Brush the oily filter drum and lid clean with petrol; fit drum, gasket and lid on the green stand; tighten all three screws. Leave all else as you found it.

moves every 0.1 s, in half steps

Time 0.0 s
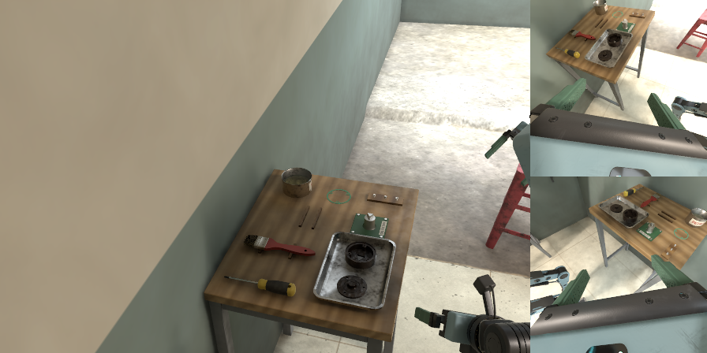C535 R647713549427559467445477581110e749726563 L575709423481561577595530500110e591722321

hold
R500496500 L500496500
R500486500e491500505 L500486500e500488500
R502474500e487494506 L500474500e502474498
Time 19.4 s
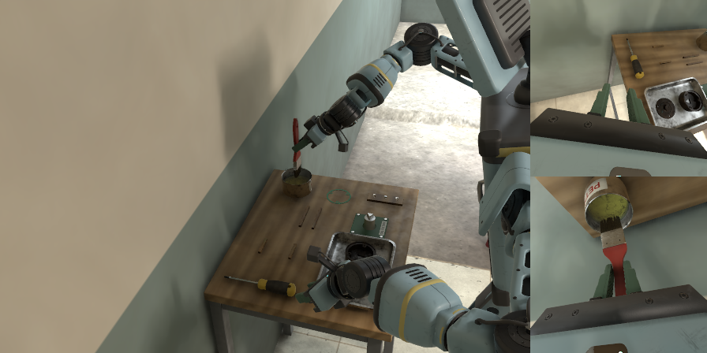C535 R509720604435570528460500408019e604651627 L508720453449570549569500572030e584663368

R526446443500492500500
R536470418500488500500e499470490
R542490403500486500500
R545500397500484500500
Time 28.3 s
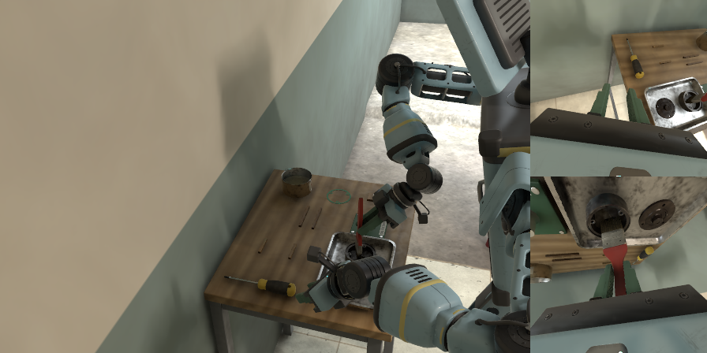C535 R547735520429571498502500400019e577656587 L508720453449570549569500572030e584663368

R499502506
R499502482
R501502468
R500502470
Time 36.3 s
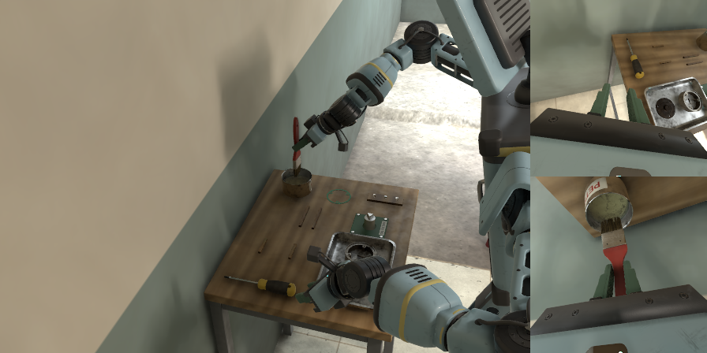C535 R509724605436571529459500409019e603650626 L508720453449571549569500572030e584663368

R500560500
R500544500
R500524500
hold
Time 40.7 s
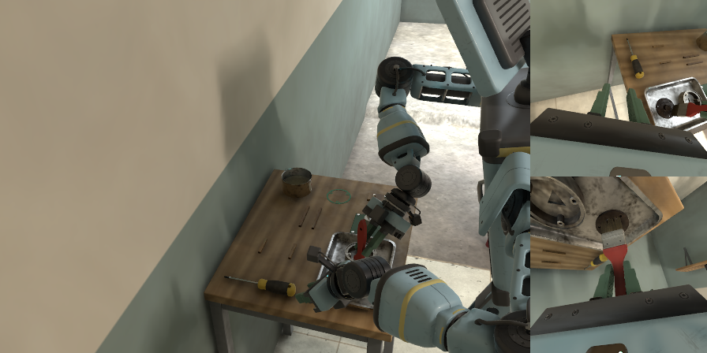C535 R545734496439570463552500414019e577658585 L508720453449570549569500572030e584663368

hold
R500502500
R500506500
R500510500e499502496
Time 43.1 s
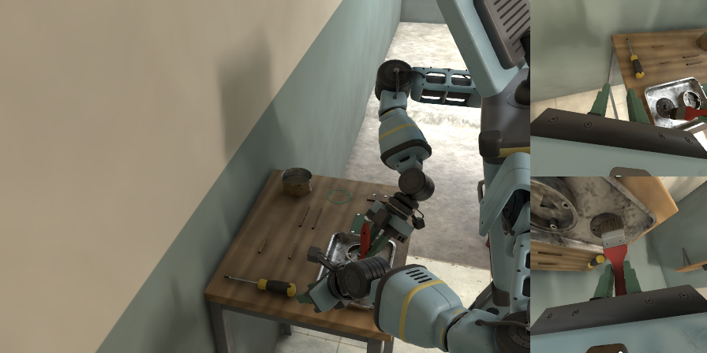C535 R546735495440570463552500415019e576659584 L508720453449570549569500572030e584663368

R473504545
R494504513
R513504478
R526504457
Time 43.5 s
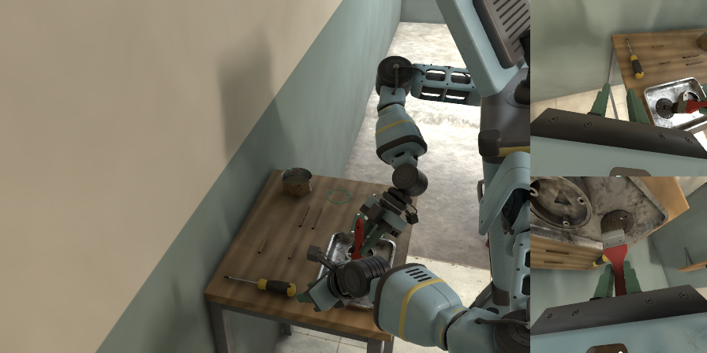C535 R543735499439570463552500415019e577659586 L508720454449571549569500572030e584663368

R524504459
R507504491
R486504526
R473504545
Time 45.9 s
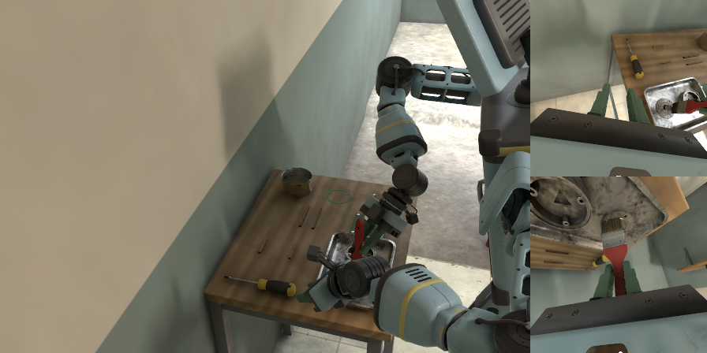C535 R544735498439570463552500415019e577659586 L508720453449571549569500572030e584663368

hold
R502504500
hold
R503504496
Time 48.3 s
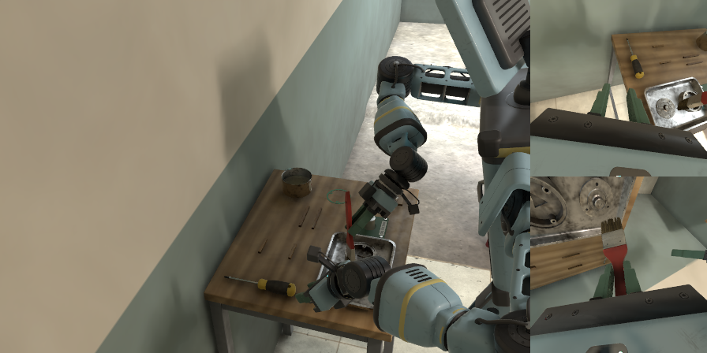C535 R538720501433567468514469406019e579663593 L508720453449570549569500572030e584663368

R457492530450568485500
R460494529450568485500e505552507
R459498531450566485500
R457502530447566486500
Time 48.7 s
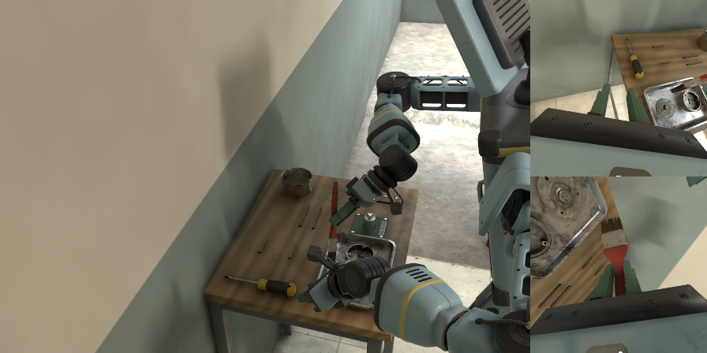C535 R528719507428566479464438430019e580675595 L508720453449570549569500572030e584663368

R459508531447566488500
R460510529447566492500
R460516529446566494500
R460522529446566494500
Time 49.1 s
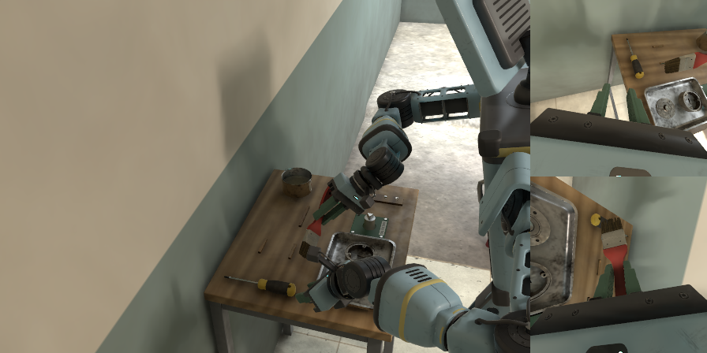C535 R518721515425566491435425492019e582688594 L508720453449570549569500572030e584663368

R460528529446566496500
R462532529446566498500e506530485
R462538529445566500500e495496489
R460540529447566503500e490480488
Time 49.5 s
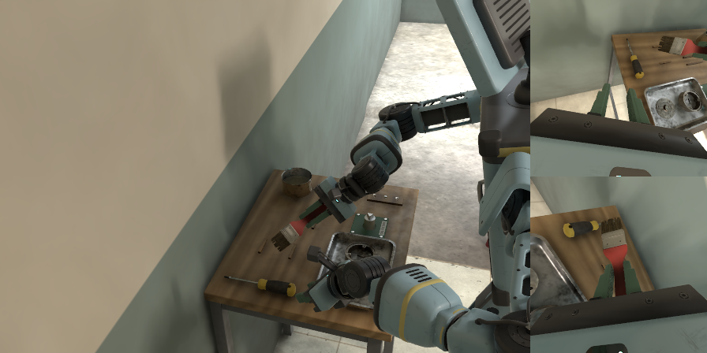C535 R510728521425566502445435553019e583694590 L508720453449570549569500572030e584663368

R462546529447566505500e488482484
R462548529447568507500e487482480
R464548529447568505500e485482476
R464550529445568504500e486484472
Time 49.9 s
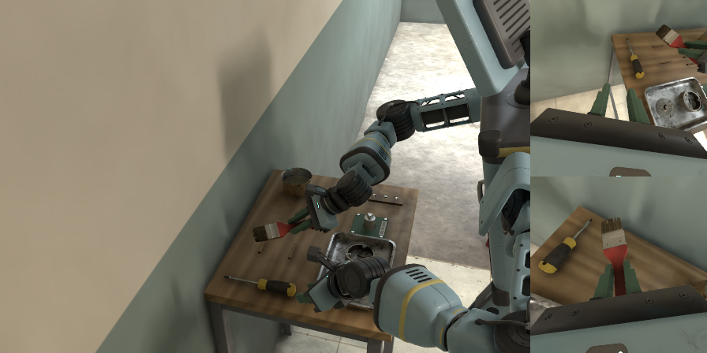C535 R502737527426566513479459589019e580691586 L508720453449571549569500572030e584663368

R464552529447568507500e490494468
R466556527451564505500e495510465
R475562519465544503500e501520468
R486564510479524503500e502516474
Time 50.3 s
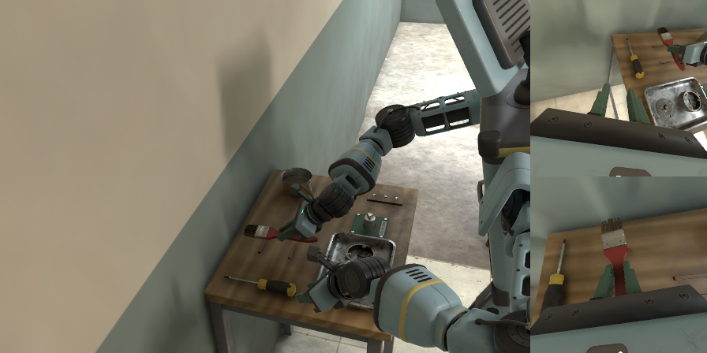C535 R495749533432570522525494597019e579692579 L508720453449571549569500572030e584663368

R495550503492510503500e501512480
R500536500
R502520498
hold
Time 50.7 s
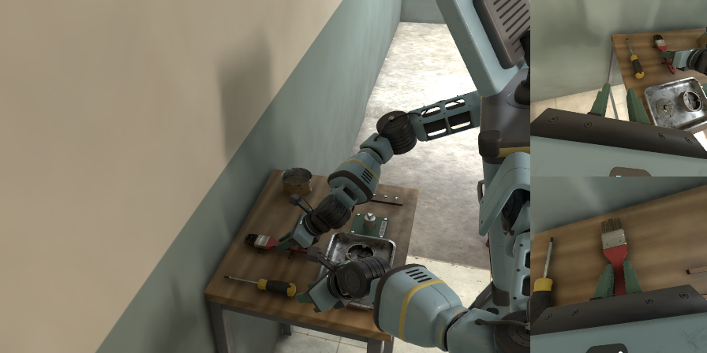C535 R494759533433571522532500595019e579695576 L508720453449570549569500572030e584663368

hold
hold
R500502500
R500506500
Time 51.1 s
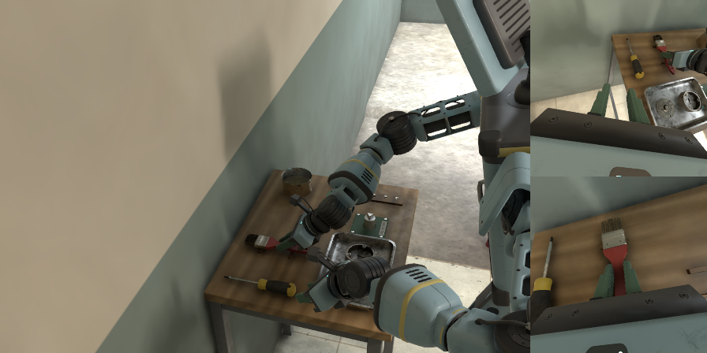C535 R494760533433571522532500595019e579695576 L508720453449570549569500572030e584663368

R500510500
R500512500
R500500500
R500498500
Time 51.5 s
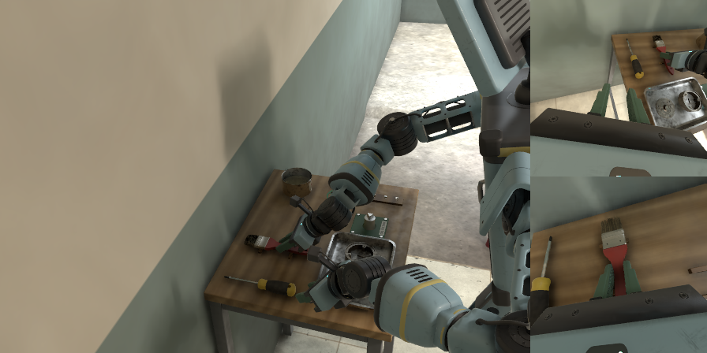C535 R494760533432570522532500595019e580695575 L508720453449570549569500572030e584663368

hold
hold
hold
hold
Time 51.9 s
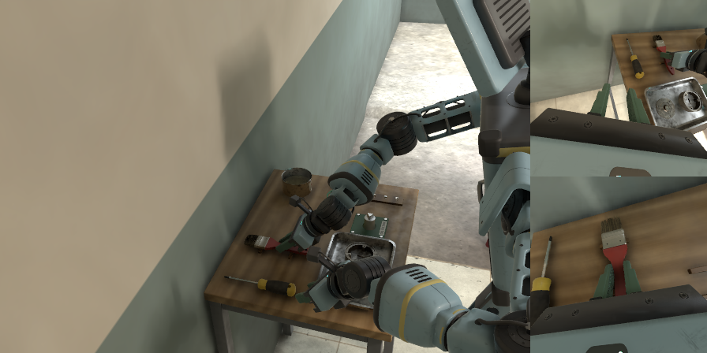C535 R494760533433571522532500595019e580695575 L508720453449570549569500572030e584663368

R500500500500500500524
hold
hold
hold
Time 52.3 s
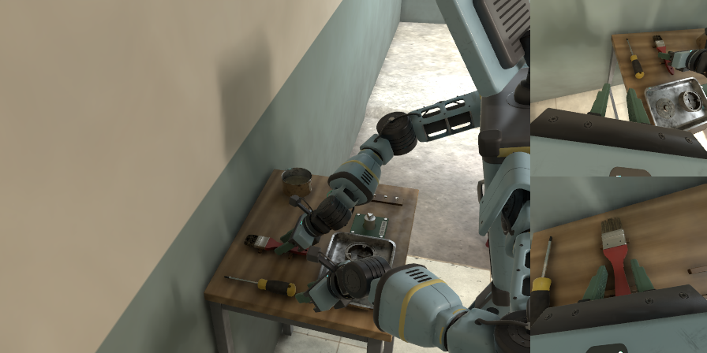C535 R494760533433571522532500595043e580695575 L508720453449570549569500572030e584663368

hold
hold
R506480499 L510504514500504500504
R512456498 L520506529498510500511
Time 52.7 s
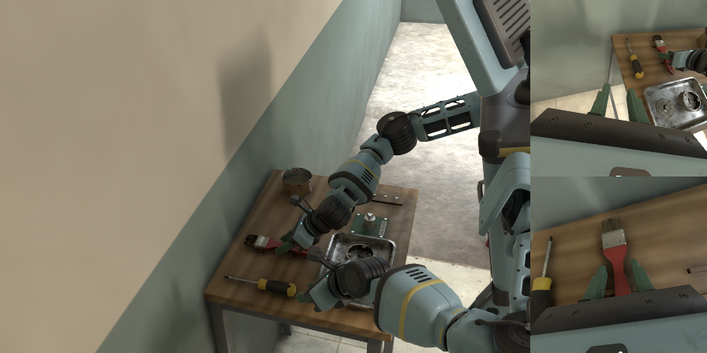C535 R494759533433571522532500595043e579694576 L509720454450570550570500571034e584664368

R516432500 L530510545498516500500
R521418511 L539512556498520498507
R519412539 L542514560498522498500
R517418567 L542514562498522500507
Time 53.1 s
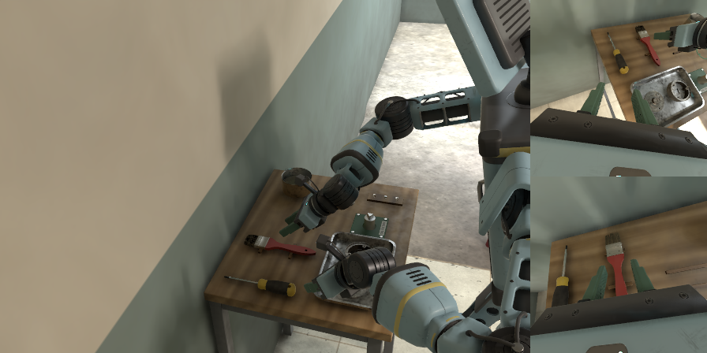C535 R498744535433571522532500595043e579686586 L515722464456572555578500563048e581675370

R522430588500498500500e523452594 L542514562496520499500
R535444596500494500497e538456604 L542512560496520499507
R553462594500490500500 L542512560498522498500
R568476590500488500500 L542514560498522498508
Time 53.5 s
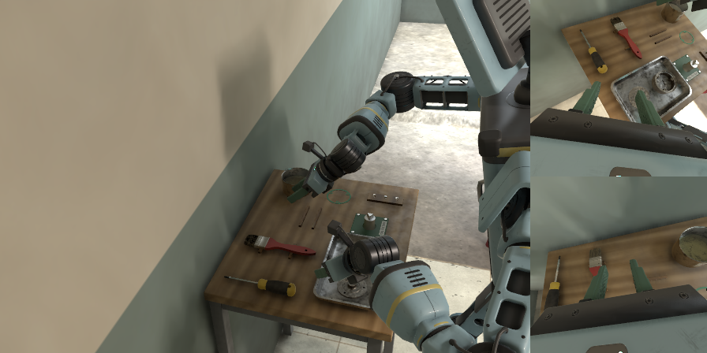C535 R504730554432570520529500596040e587677608 L524725477465573559587501550062e576690376

R574488587500488498500 L542516558496520497500
R576488588500486498500e587480597 L542514558498520500507
R579488586500486500500e596478590 L542512558498522500500
R579490586500486500496e607482584 L542512558496522497507
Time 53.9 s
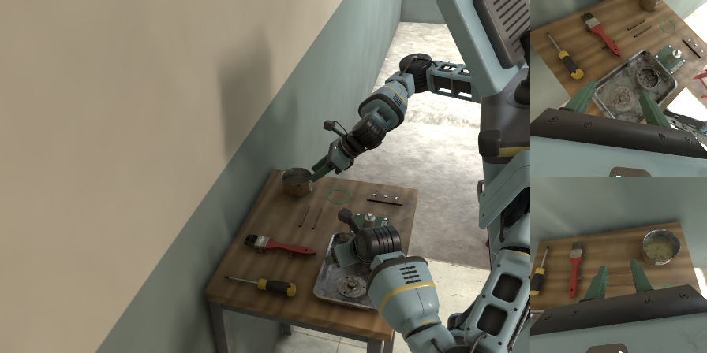C535 R520727573430571513519500598040e606673630 L533728490475574563593501536077e571701384

R579492586500486498500e617484575 L542514558496520497500
R576488588500486500494e624482564 L542514558498520500507
R579490586500486500500e632482553 L542514558498522500500
R579490586500486500500 L540514558498520498505
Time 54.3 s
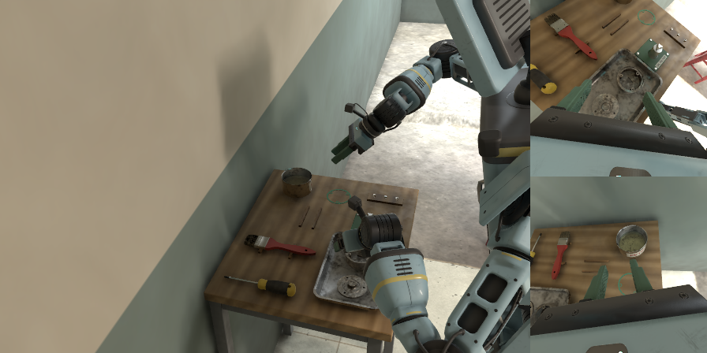C535 R539724594429571505507500600039e633670644 L543731504488576564598501518091e565711396

R579488586500486500500 L535520553498518500500
R577490586500486498497 L530530547498514500500
R577488586500486498500 L517540535498508500500
R575488581500486500500 L507546525500504498500
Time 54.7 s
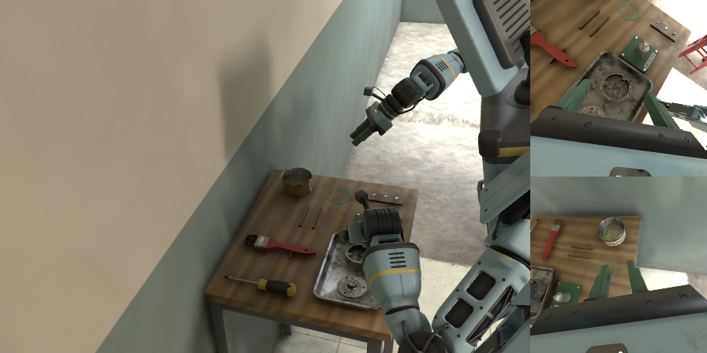C535 R556721612430571497497500600031e663668647 L550737514494577564600500508096e563717406

R565490570500488502500 L502542516
R547492551502490500500 L501532510500500500500
R526496530 L497518504
L498506502
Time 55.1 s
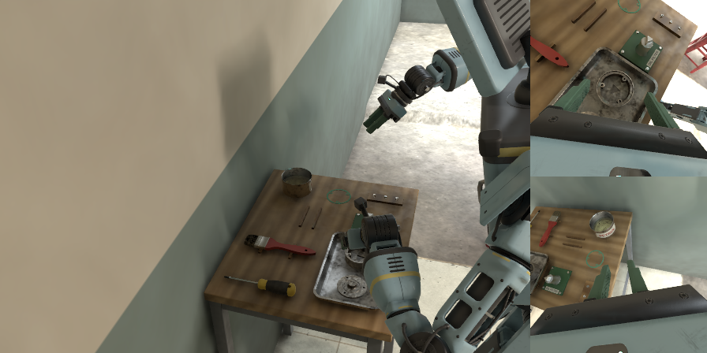C535 R567720623430571493490500600031e680667644 L550744517495577564600500507096e565720408

R500502502 L498502500
hold
hold
hold
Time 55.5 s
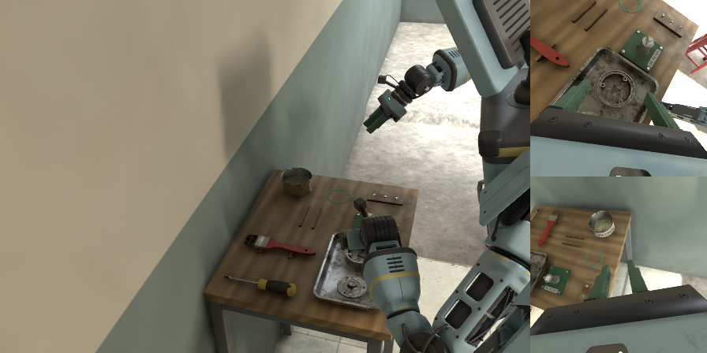C535 R567720624430571493490500599031e680667644 L550744517495577564600500507096e565721408

hold
L496528516
L494556531
L496564530
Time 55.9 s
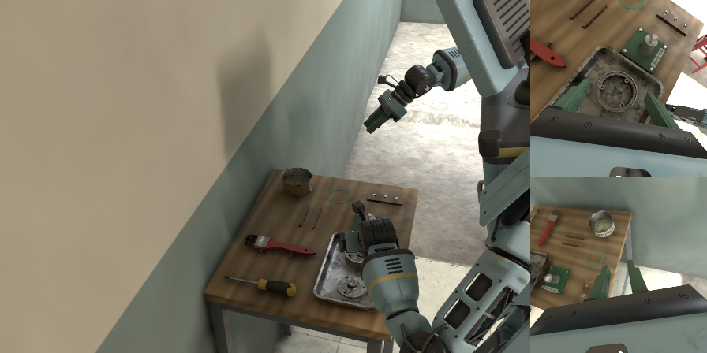C535 R567720624430571493490500599031e680667644 L549750520495577564600500507096e566723411

L498554516
L499532506
hold
L500500500
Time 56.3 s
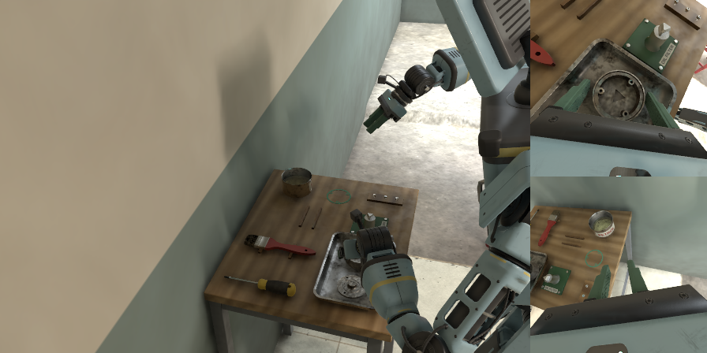C535 R567720624430571493490500599031e680667644 L549757522495577564600500507096e568726412

L500500500500500500460
L500500500500500500460
L500500500500500500460
L500500500500500500490
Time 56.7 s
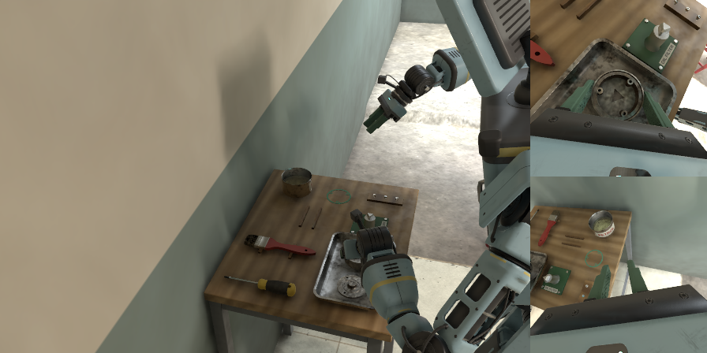C535 R567720624430571493490500599031e680667644 L549757522495577564600500507084e568726412

L500500500500500500490
L500500500500500500490
hold
hold
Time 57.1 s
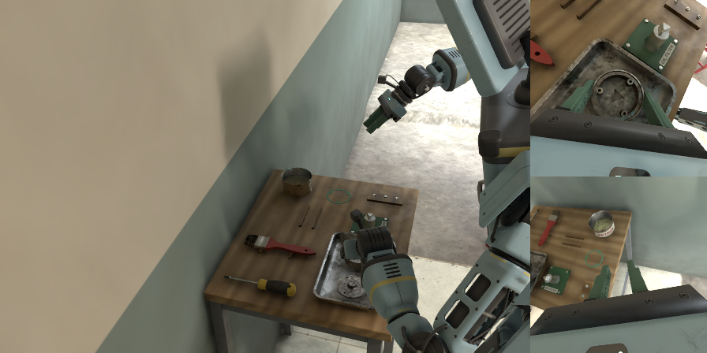C535 R567720624430571493490500599031e680667644 L549757522495577564600500507084e568726412

hold
hold
L500490500
L500478500
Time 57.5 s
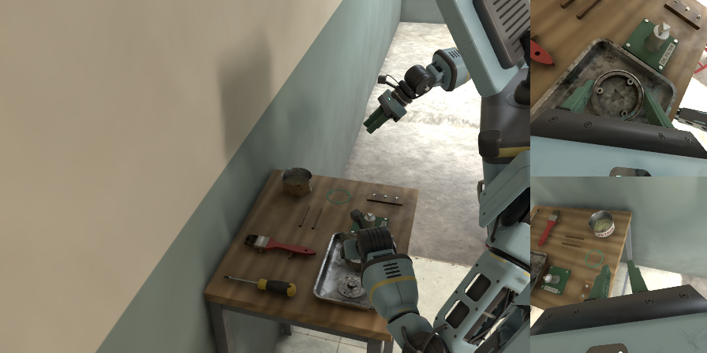C535 R567720624430571493490500599031e680667644 L549757522495577564600500507084e568726412

L500454502
L501438506e475482509
L507434525500496500500e471490532
L517444551500492500500e475506559
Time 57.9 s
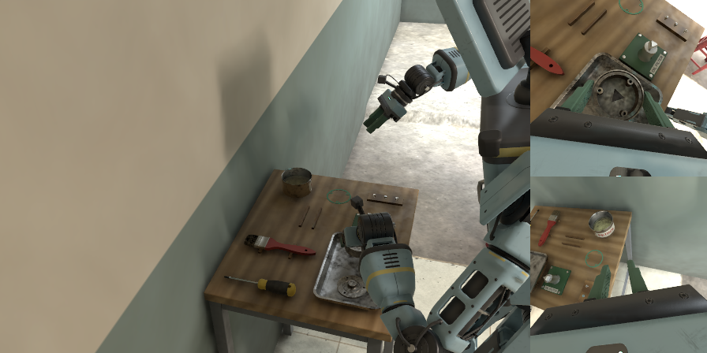C535 R567720624430571493490500599031e680667644 L549748523495577564600500508084e563724416

L524460572500490500500
L527474583500488500500
L528480585500486500500
L529484581502488500500
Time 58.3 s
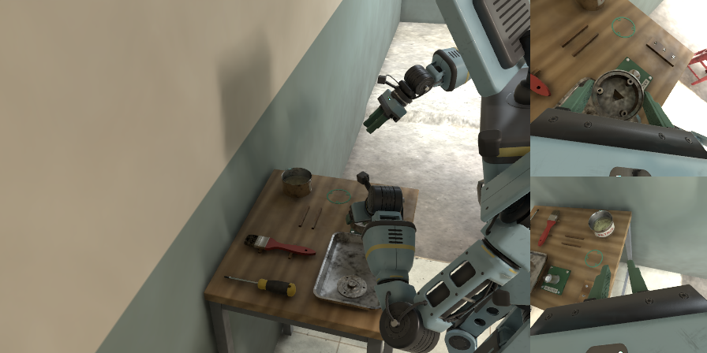C535 R567720624430571493490500599031e680667644 L555740541489577563598500518084e561728436

L525498568502492500500
L521514553500496500500
L513520536500498500500
L509516523
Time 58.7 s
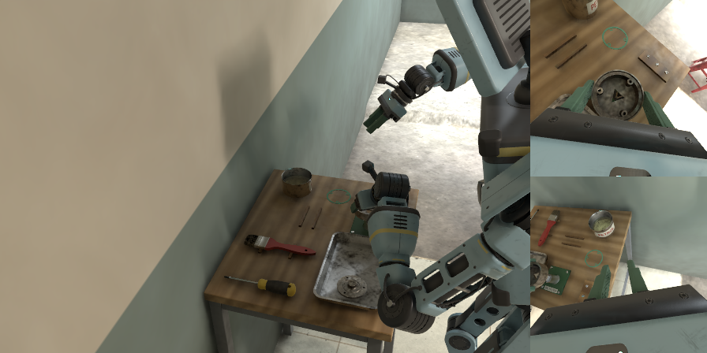C535 R567720624430571493490500599031e680667644 L559741553486577562598500522084e563730448

L505510511
L502502502
L500500500
hold
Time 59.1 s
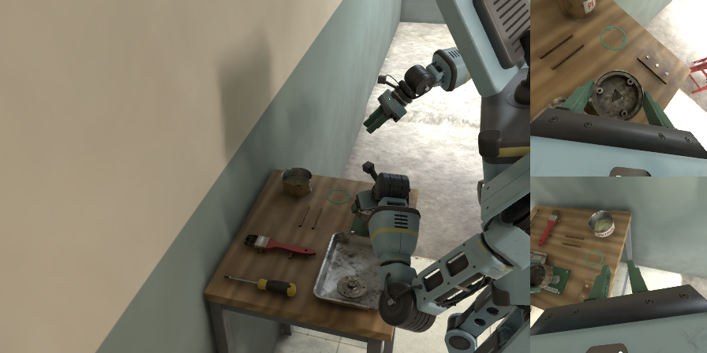C535 R567720624430571493490500599031e680667644 L559743555486577563598500522084e563730450

hold
hold
hold
L504504501
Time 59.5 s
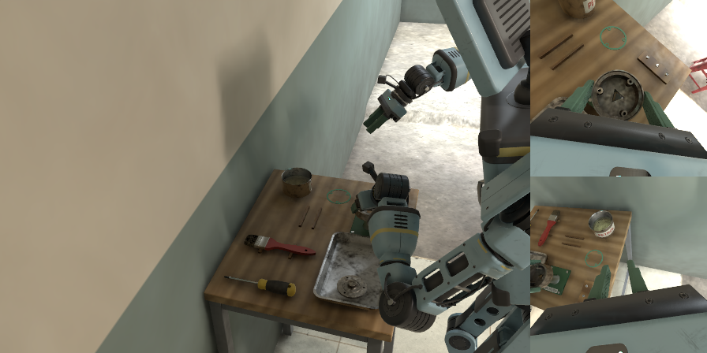C535 R567720624430571493490500599031e680667644 L559743555486577563598500522084e563731450

L506508501
L504506501502500500500
L502500500
hold
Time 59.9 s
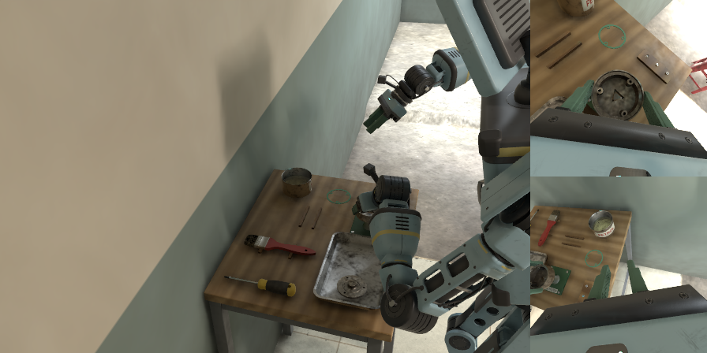C535 R567720624430571493490500599031e680667644 L560745556486576563598500522084e564731449

hold
L500498500
L500502500
L500508500
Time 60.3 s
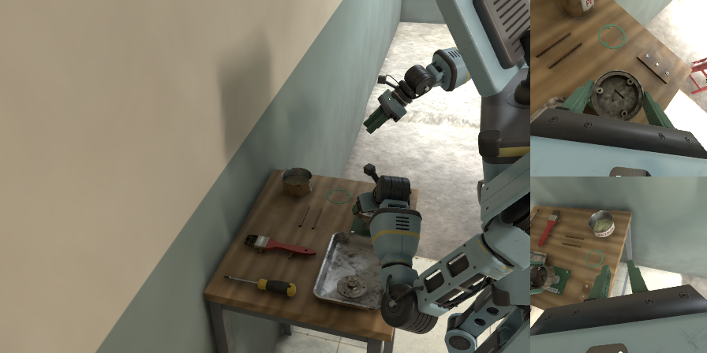C535 R567720624430571493490500599031e680667644 L560745556486576563598500522084e565731449

L500510498
L500510498
L500510500
L500510500
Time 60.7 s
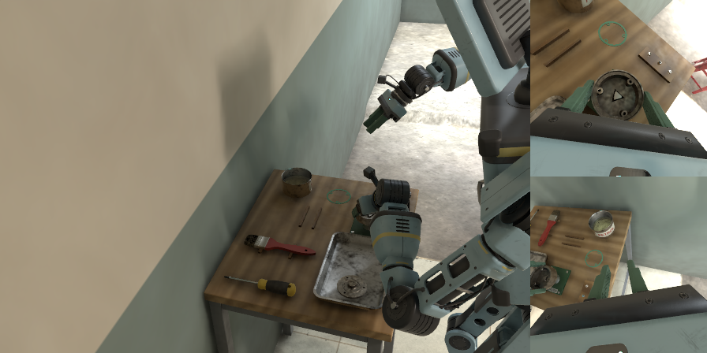C535 R567720624430571493490500599031e680667644 L560747555486576563598500522084e565732448

L500510498
L500510498
L500498500
hold
